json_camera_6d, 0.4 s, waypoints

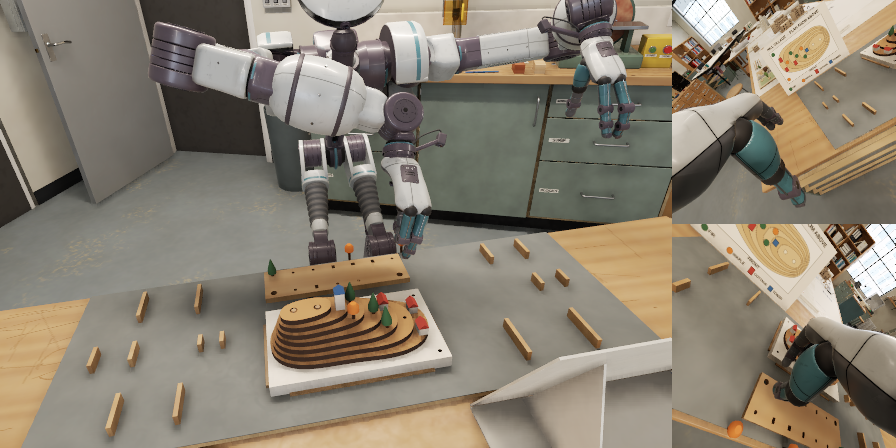R 136 38 927, -12 87 48, 13 49 -86, 18, tips 21 31 153, 23 85 154, 9 54 93. L 562 -231 1014, 6 86 51, -15 -50 85, 119, tips 21 14 152, 30 -130 154, 6 -130 154. Base. Camera 1393, -6 -86 -51
{"right": {"position": [0.136, 0.038, 0.927], "rotation": [0.985, 0.040, 0.169, 0.128, 0.489, -0.863], "gripper": 0.018, "thumb": [0.021, 0.031, 0.153], "index": [0.023, 0.085, 0.154], "middle": [0.009, 0.054, 0.093]}, "left": {"position": [0.562, -0.231, 1.014], "rotation": [-0.987, 0.127, -0.099, -0.150, -0.498, 0.854], "gripper": 0.119, "thumb": [0.021, 0.014, 0.152], "index": [0.030, -0.130, 0.154], "middle": [0.006, -0.130, 0.154]}, "base": [0.000, 0.000, 0.000]}

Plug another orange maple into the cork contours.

{"right": {"position": [0.140, 0.014, 1.020], "rotation": [0.979, 0.021, 0.201, 0.165, 0.498, -0.851], "gripper": 0.018, "thumb": [0.022, 0.031, 0.153], "index": [0.022, 0.085, 0.154], "middle": [0.008, 0.054, 0.093]}, "left": {"position": [0.562, -0.231, 1.014], "rotation": [-0.987, 0.128, -0.099, -0.150, -0.498, 0.854], "gripper": 0.119, "thumb": [0.021, 0.013, 0.152], "index": [0.030, -0.130, 0.154], "middle": [0.006, -0.130, 0.154]}, "base": [0.000, 0.000, 0.000]}
